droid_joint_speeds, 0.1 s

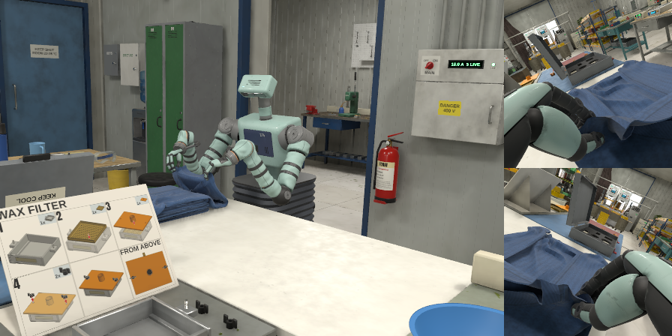R joints 44 14 -4 118 54 -105 66, 575 -104 940, 25 43 -87, 96 1 27, 1, tips 12 32 104, 16 45 105, 3 45 104. L joints 43 13 -2 119 53 -106 66, 572 114 940, 26 -42 -87, -96 -2 -27, 1, tips 14 -34 103, 19 -47 105, 3 -49 104. Torso joints 175. Base. Camera 1969 1621 1386, -73 -66 -19, -67 74 3

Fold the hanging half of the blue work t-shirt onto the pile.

[0.00, 0.00, 0.00, 0.01, 0.00, -0.01, 0.00, 1.00, 0.000, 0.000, 0.000, 0.000, 0.000, 0.000, 0.000, 0.000, 0.000, 0.00, 0.00, 0.00, 0.01, 0.00, -0.01, 0.01, 1.00, 0.000, 0.000, 0.000, 0.000, 0.000, 0.000, 0.000, 0.000, 0.000, 0.000, 0.043, 0.000, 0.00]
